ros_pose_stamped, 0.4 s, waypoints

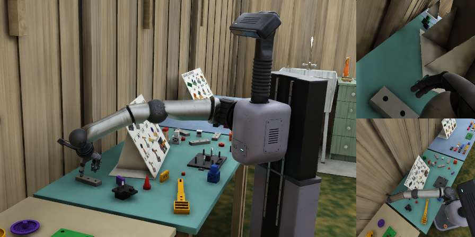R 566 -361 45, 12 -20 -97, -86 -51 0, 53, tips 13 7 105, 20 72 106, 5 72 105, -9 33 56. Base. Camera 966 1117 651, -45 -86 -25, -89 46 4
pose: {position: {x: 0.5660, y: -0.3609, z: 0.0450}, orientation: {x: 0.862, y: -0.494, z: 0.103, w: 0.059}}
gripper: {position: 0.0528}
thumb: {thumb_x: 0.0126, thumb_y: 0.0065, thumb_z: 0.1046}
index: {index_x: 0.0198, index_y: 0.0719, index_z: 0.1055}
middle: {middle_x: 0.0052, middle_y: 0.0718, middle_z: 0.1052}
ring: {ring_x: -0.0086, ring_y: 0.0335, ring_z: 0.0559}
base: {forward: 0.0000, left: 0.0000, turn_left: 0.000}

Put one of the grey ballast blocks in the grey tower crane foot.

pose: {position: {x: 0.5649, y: -0.3592, z: 0.0155}, orientation: {x: 0.862, y: -0.492, z: 0.103, w: 0.059}}
gripper: {position: 0.0399}
thumb: {thumb_x: 0.0127, thumb_y: 0.0131, thumb_z: 0.1047}
index: {index_x: 0.0198, index_y: 0.0642, index_z: 0.1055}
middle: {middle_x: 0.0051, middle_y: 0.0639, middle_z: 0.1052}
ring: {ring_x: -0.0086, ring_y: 0.0335, ring_z: 0.0550}
base: {forward: -0.0001, left: 0.0000, turn_left: 0.000}
